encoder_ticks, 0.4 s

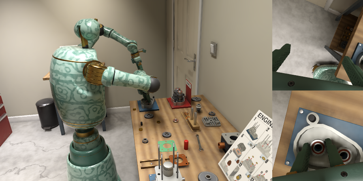R joints 80 16 -93 99 85 -97 -73, 479 -9 38, 28 5 -96, 17 -99 0, 33. L joints -39 145 36 103 -85 55 24, 549 234 200, 26 -6 -96, -20 -98 0, 110. Torso joints 294. Base. Camera -164 -1302 691, 37 85 -37, 91 -42 -6
2961,2231,990,3179,3011,940,1212,33,1600,3700,2454,3224,1082,2670,2325,110,294,0,0,2048

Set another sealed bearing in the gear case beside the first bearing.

2959,2231,989,3176,3006,944,1209,48,1599,3700,2454,3222,1083,2670,2323,110,294,0,0,2048
